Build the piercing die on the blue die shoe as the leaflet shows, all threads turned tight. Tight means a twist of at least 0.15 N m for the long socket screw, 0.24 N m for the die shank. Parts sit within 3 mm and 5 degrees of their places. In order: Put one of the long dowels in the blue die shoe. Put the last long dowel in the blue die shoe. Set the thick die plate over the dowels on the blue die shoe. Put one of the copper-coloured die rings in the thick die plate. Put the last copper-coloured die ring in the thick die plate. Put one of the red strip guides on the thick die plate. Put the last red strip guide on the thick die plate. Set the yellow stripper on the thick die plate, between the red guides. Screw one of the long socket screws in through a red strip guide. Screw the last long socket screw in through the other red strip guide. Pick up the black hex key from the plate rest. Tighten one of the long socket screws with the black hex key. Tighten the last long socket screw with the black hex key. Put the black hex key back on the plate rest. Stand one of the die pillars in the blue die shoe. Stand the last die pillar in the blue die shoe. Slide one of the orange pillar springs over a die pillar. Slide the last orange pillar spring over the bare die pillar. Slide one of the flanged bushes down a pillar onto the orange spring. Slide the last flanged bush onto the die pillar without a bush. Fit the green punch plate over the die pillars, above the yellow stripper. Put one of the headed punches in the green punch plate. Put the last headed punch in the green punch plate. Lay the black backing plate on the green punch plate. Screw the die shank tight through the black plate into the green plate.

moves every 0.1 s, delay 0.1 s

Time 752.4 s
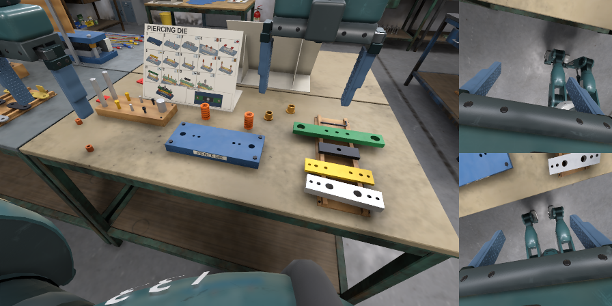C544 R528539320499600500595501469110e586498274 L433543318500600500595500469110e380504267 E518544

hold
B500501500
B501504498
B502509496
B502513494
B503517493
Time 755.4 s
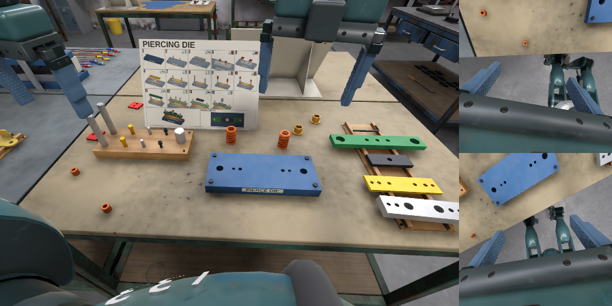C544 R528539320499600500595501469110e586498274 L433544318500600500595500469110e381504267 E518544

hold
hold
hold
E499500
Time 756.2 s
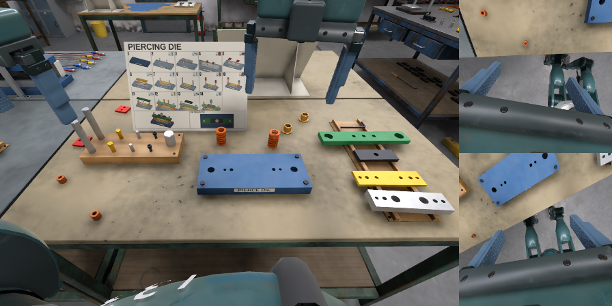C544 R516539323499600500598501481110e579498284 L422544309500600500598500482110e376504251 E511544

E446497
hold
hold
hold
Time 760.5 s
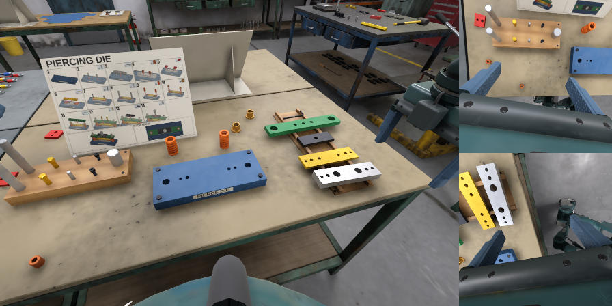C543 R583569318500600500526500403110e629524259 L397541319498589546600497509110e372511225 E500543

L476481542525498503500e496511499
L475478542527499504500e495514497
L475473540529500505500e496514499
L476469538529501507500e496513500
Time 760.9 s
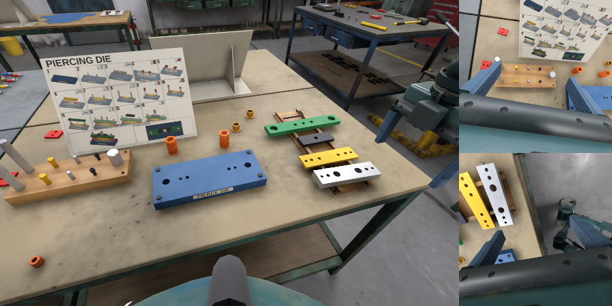C543 R583569318500600500526500403110e629524259 L387532336493565576599498510110e370516225 E500543

L477466535530503509500e496514500
L481464531530505510500e496514499
L486463526530506511500e496516501
L493463521529508513500
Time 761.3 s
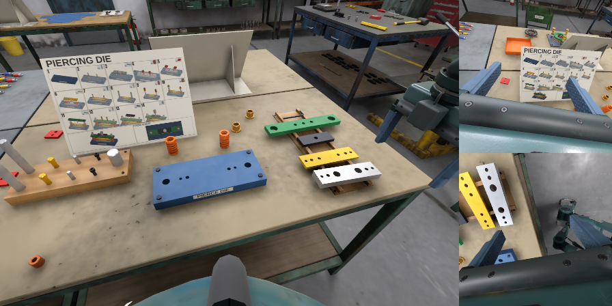C543 R583569318500600500526500403110e629524259 L379517349492527596599509505110e368522226 E500543

L500465516528510515500
L508468511527512517500
L516473506525515518500
L525479501524517520500
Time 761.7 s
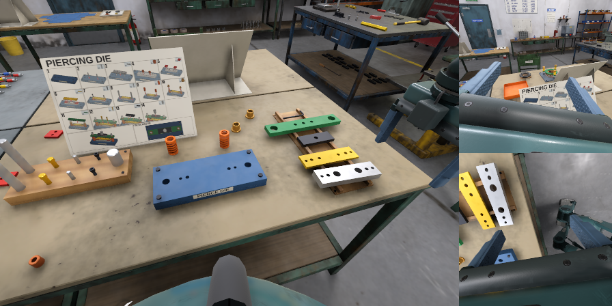C543 R583569318500600500526500403110e629523259 L381504354508489599595532496110e367528228 E500543

L533486496523519522500
L539493493523519529500e497516512
L541501492524516538500e497518516
L542508492526513545500e499517519
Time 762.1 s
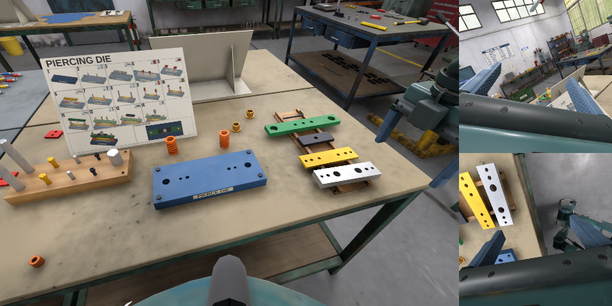C543 R583569318500600500526500403110e629524259 L396501352542468585571570491110e366535232 E500543

L542518493527511548500
L541527494526512547500
Re499500500 L540535494525513547500e502510524
L536542495524515547500e502506524
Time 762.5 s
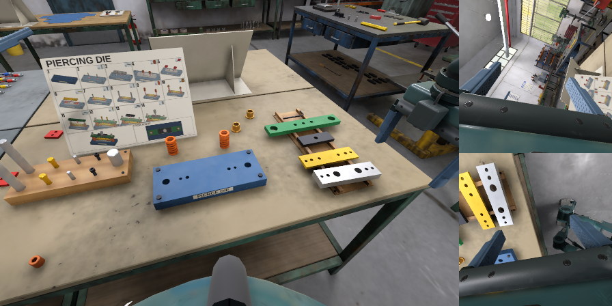C543 R583569318500600500526500403110e629524259 L413511349574481565510598517110e366541241 E500543

L533547494524517547500e503503526
L526554495521518545500e504502525
Re500500499 L517554495519519544500e505498523
L508553495516520543500e506497523
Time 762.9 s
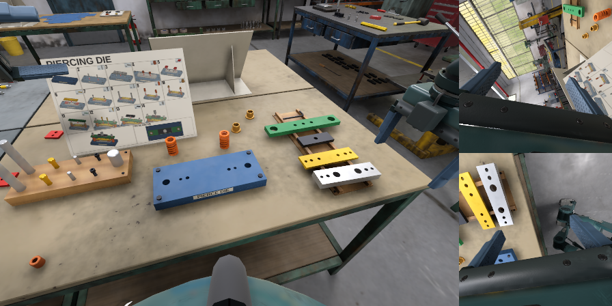C543 R583569318500600500526501403110e629523259 L425535347588525541455570555110e368541252 E500543

L499550496513520541500e505496522
Re500499500 L491547497511520539500e507492521
L484542497509520538500e507491519
L478535497506519536500e507491517
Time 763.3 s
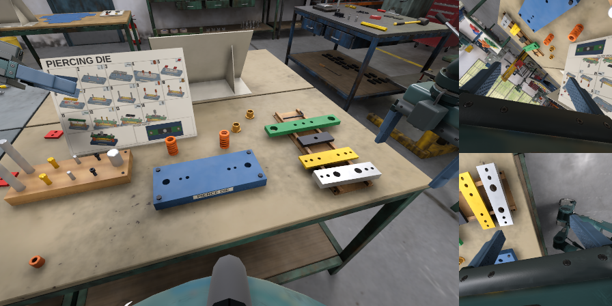C543 R583569318500600500526500403110e629523259 L422552346575561526445535576110e371538260 E500543

L474528497503518533500e508489518
L471522497501516531500e507487514
L469515497500514529500
L468509497499513526500
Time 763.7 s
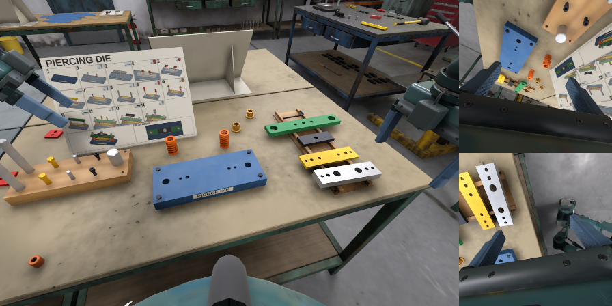C543 R583569318500600500526500403110e629523259 L410562344544589514455509589110e373534266 E500543

L470504497497511523500
L473501497497509521500
L476498497497508518500
L479496497496507515500e505489506
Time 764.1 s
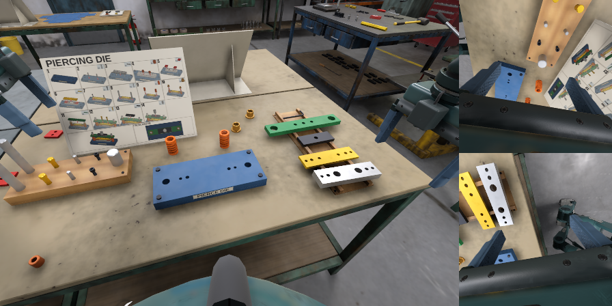C543 R583569318500600500526500403110e629523259 L398562343517598506467500594110e376531270 E500543

L481495497496505513500
L485495498497503510500
R500500499 L490496498498502507500
L494497499499502505500
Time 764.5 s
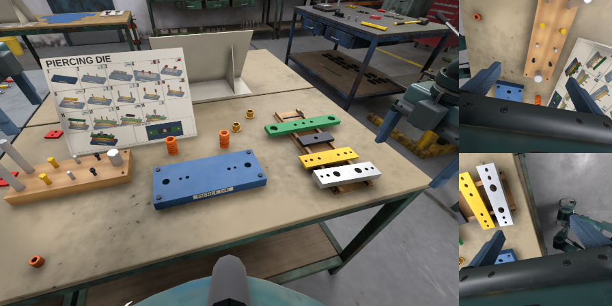C543 R583569318500600500526500403110e629523259 L392561342502600500472500596110e377528272 E500543

hold
L499500500
hold
hold
L500501500500500500460
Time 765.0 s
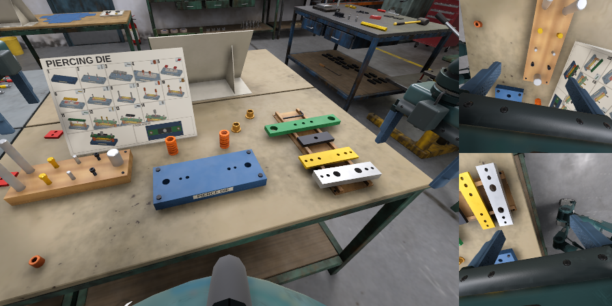C543 R583569318500600500526500403110e629523259 L391560342500600500473500596110e377527272 E500543

L500509500500500500460
L500519500500500500460
L500532500500499500460
L500543500500500500460
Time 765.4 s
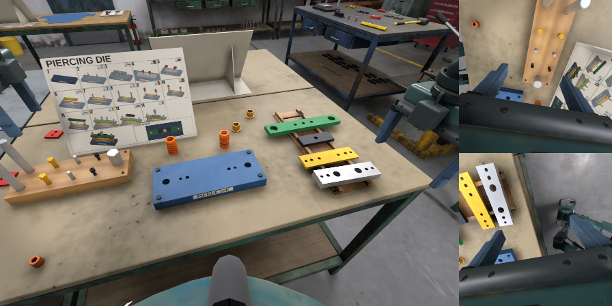C543 R583569318500600500526500403110e629523259 L391568342500600500473500596079e376530271 E500543

L500552499500500500460
L500556499500500500460
L500552500
L501545500
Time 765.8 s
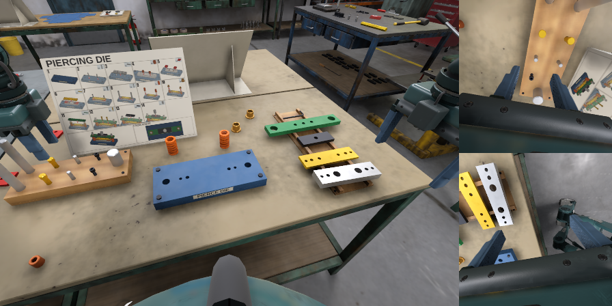C543 R583569318500600500526500403110e629523259 L391592342500600500473500596039e375537269 E500543

L501533500
L500521499
L500510500
Le499498500
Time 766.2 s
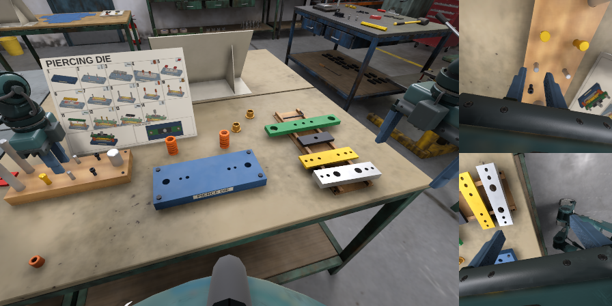C543 R583569318500600500526500403110e629523259 L391600342500600500473500596030e375540269 E500543

hold
hold
L501510501
L501520501
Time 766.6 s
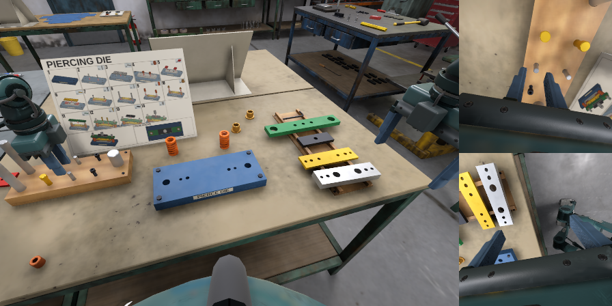C543 R583570318500600500526500403110e629523259 L391602342500600500473500596030e375540270 E500543

L500524501500500499500
L500520501
L500512500
hold
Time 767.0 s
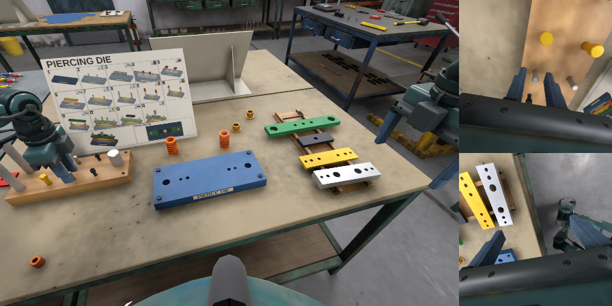C543 R583570318500600500526500403110e629523259 L391610343501600500473500596030e376543271 E500543

hold
L500500500
L500500500501500500470
hold
hold
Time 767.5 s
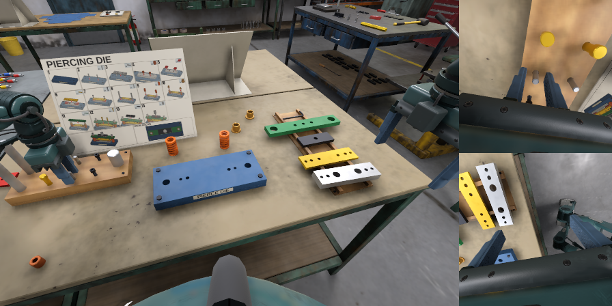C543 R583570318500600500526500403110e629523259 L391610342501600501473499596023e375543270 E500543

hold
hold
hold
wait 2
L500488500
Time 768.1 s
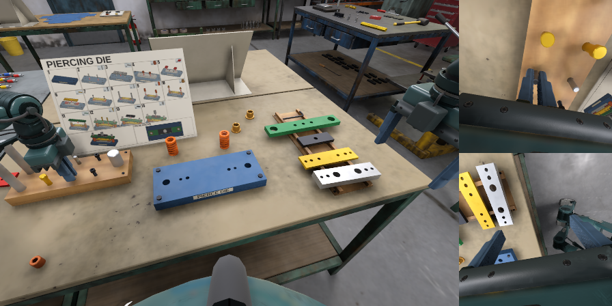C543 R583570318500600500526500403110e629523259 L391610342501600501473499596008e375543270 E500543

L501476501
L507464501
L516461501
L536468503e507487511
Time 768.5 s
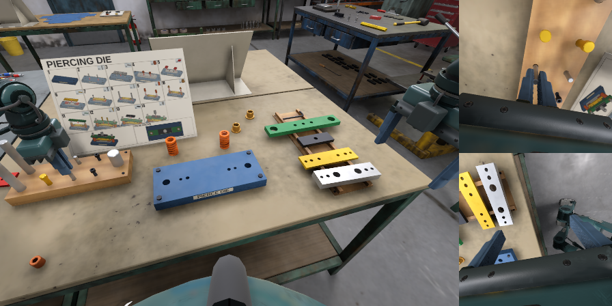C543 R583570318500600500526500403110e629523259 L393599343501600501473499596008e375539270 E500543

L556480505
L568491506
L570498506
L570503506
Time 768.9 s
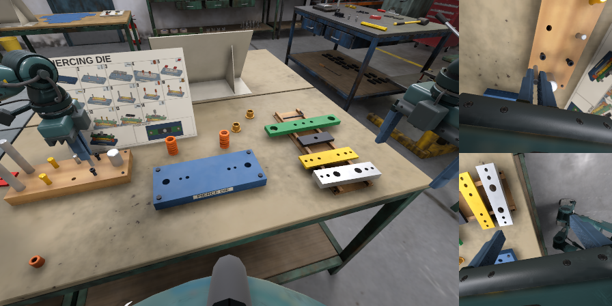C543 R583569318500600500526500403110e629523259 L417591345500600501473500596008e382536280 E500543

L571505506
L572505506e536499535
L571505506e541497534
L570505506
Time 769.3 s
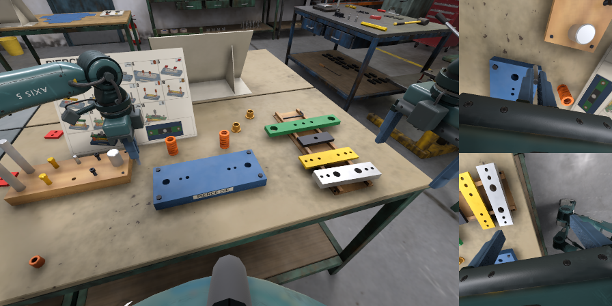C543 R583570318500600500526500403110e629524259 L447594347500600500473500596008e397536295 E500543

L570506506
L571505506
L570506506
L566508506
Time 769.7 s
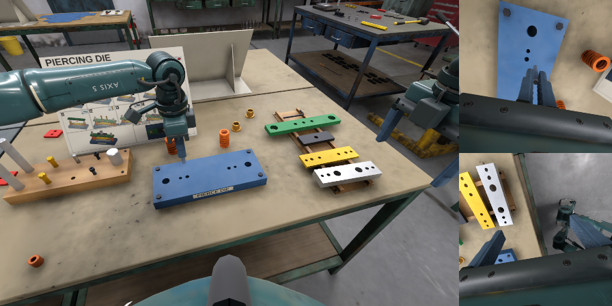C543 R583568318500600500526500403110e629523259 L476595350500600500473501596008e419537307 E500543

L559510505
L543512503501501500500
L526511503
L512507502
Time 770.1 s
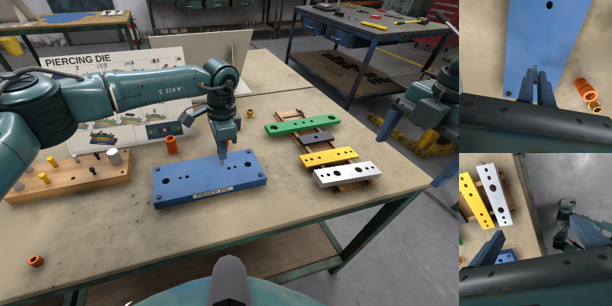C543 R583568318500600500526500403110e629523259 L498599351500600500473500596008e437539310 E500543

hold
hold
hold
L499503502500499500500
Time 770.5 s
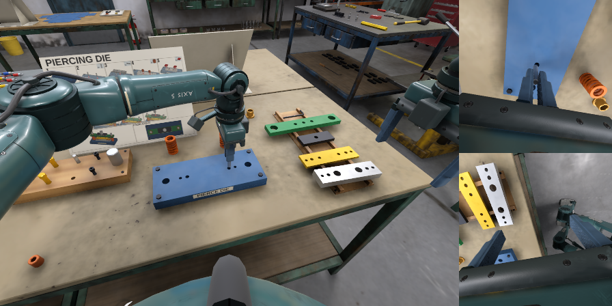C543 R583568318500600500526500403110e629523259 L500600352500600500473500596008e438540310 E500543

L498507503
L499509502
L500508500
L500510500
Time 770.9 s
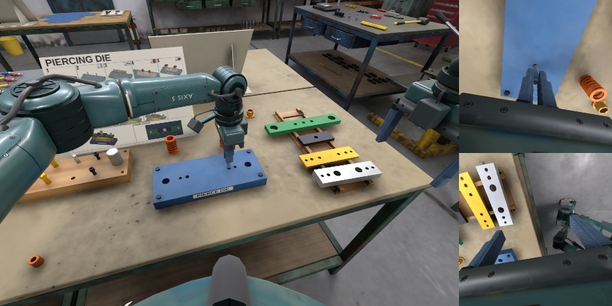C543 R583568318500600500526500403110e629523259 L500603353500600500472500596008e438541310 E500543

L500513500
L500512500
L500509500
hold
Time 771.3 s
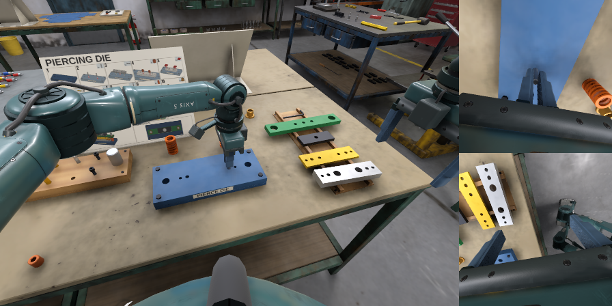C543 R583568318500600500526500403110e629523259 L500608353500600500473500596008e439544310 E500543

hold
hold
L500502500499500500518
hold
hold
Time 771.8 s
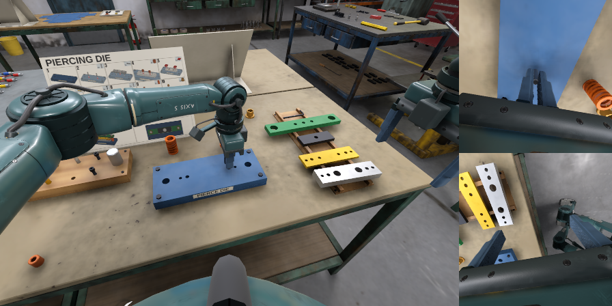C543 R583568318500600500526500403110e629523259 L500609353500600500473500596016e439544310 E500543

hold
hold
hold
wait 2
L500490500500500500504
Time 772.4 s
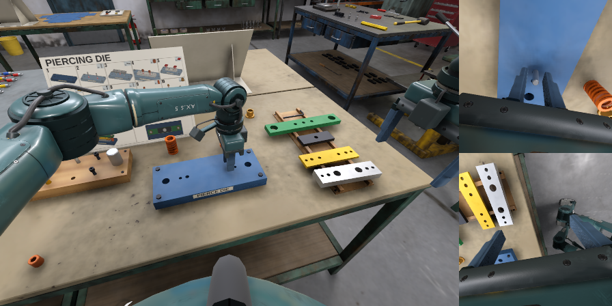C543 R583568318500600500526500403110e629523259 L500609353500600500473501596026e439544310 E500543

L499479500
L494471501
L486471501
L468477502
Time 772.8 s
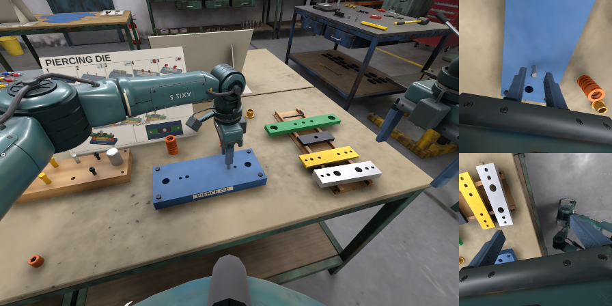C543 R583568318500600500526500403110e629523259 L497598353501600500473500596030e436539310 E500543

L450485503
L438492503
L436497503
L435499503
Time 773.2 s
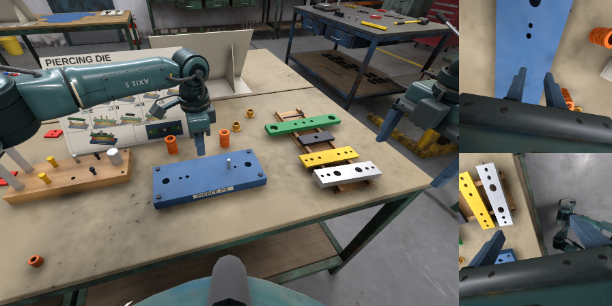C543 R583568318500600500526500403110e629523259 L474594354501600500473500596030e416537306 E500543

L435500503
L434500503e459496477
L434500503
L434499503
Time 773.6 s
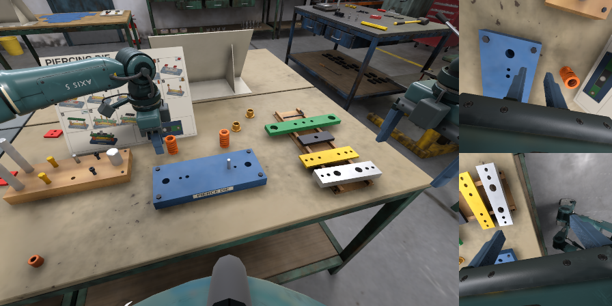C543 R583568318500600500526500403110e629523259 L446594355501600500473500596030e399536297 E500543

L434500503500499500500
L435501503
L434502503
L435505503
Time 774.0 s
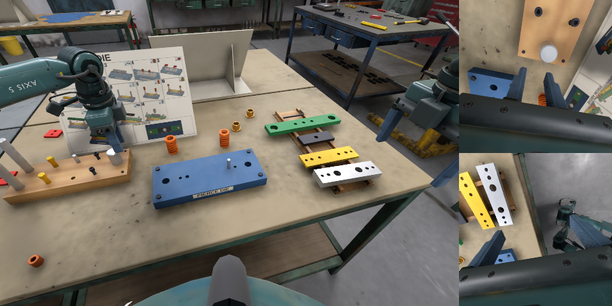C543 R583568318500600500526500403110e629523259 L418594356501600501472500596030e388537287 E500543

L436507503
L440509503
L449509502
L462508502
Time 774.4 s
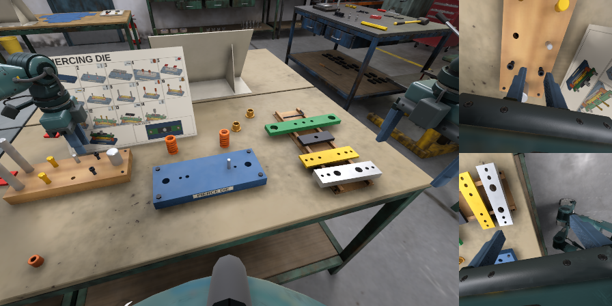C543 R583568318500600500526500403110e629523259 L394597357501600501472500596030e384539283 E500543

L475505501
L488503501e500498500
L496501500
hold
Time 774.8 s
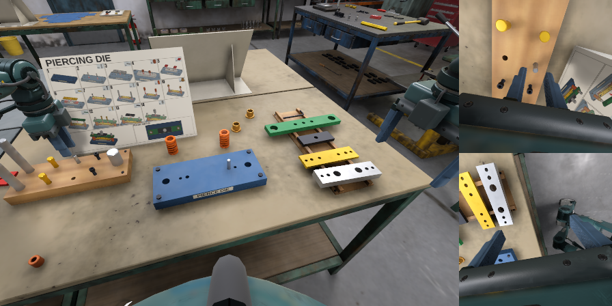C543 R583569318500600500526501403110e629523259 L387600358501600501472499596030e384540283 E500543

hold
L501511501500501500500
L501521501
L501525500
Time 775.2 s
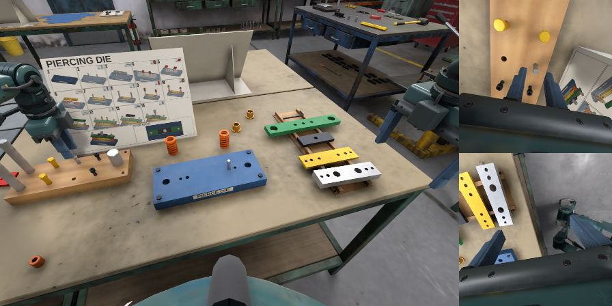C543 R583569318500600500526500403110e629523259 L387606358501600501473500596030e384542283 E500543

L500521500
L500513500
hold
hold
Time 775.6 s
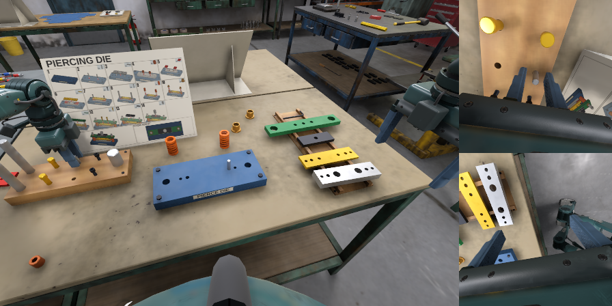C543 R583569318500600500526500403110e629523259 L387610358501600501473499596030e385544284 E500543

hold
hold
L500500500500500500470
hold
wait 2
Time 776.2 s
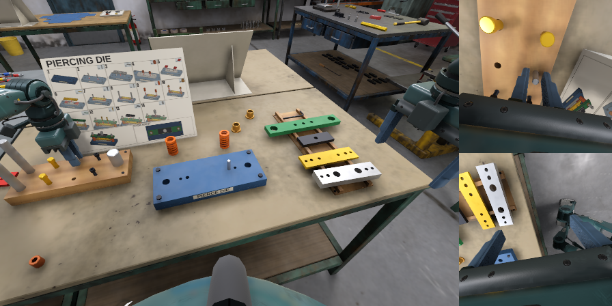C543 R583569318500600500526500403110e629523259 L387610358501600501473499596010e385544284 E500543

hold
hold
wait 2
L500489500
L501478500
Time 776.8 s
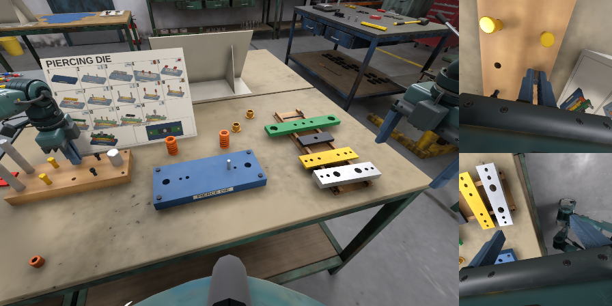C543 R583569318500600500526500403110e629523259 L387609358501600501473500596008e385544283 E500543

L505468500
L512465498
L531467495
L549473492
